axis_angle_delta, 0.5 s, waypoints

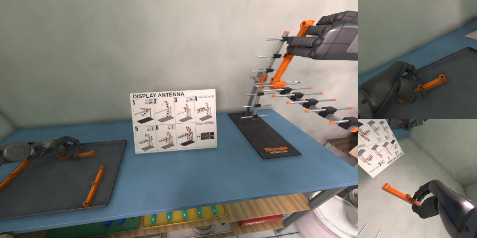R 557 -226 479, 97 23 0, -23 97 1, 8, tips 15 35 124, 23 58 125, 6 59 125, -10 43 56, -22 41 51. L 481 585 30, 24 -20 -95, -94 -29 -17, 34, tips 15 -22 124, 24 -71 126, 7 -72 125, -10 -40 66, -22 -40 59. Base. Head 9 29. Camera 143 15 517, 80 13 -58, 15 -99 -2

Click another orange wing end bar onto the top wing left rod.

right position: 0.0 -0.1 0.0; gripper: 0.0; thumb: 0.2 1.4 -0.4; index: -0.1 -0.7 -0.2; middle: 0.0 -0.6 -0.4; ring: 0.0 0.0 0.0; little: 0.0 0.0 0.0
left position: 1.8 0.6 0.7; rotation: -0.28 0.07 -0.96 1.2; gripper: 3.4; thumb: 0.0 0.1 0.0; index: 0.0 0.0 0.0; middle: 0.0 0.0 0.0; ring: 0.0 0.0 0.0; little: 0.0 0.0 0.0
base: 0.0 0.0 0.0
head: -0.1 -0.1
